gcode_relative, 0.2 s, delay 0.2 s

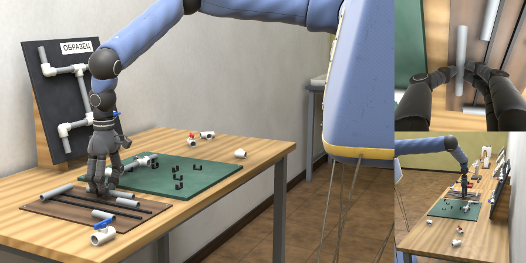R 773 68 22, 0 0 -100, 20 98 0, 14, tips 0 -19 176, 15 17 178, -15 18 177. Base. Camera 130 1412 514, 26 -94 -22, -96 -26 -1

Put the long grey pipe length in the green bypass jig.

G91 G1 X-2.5 Y-7.9 Z18.8 A0.0 B0.0 C0.0 S0.0
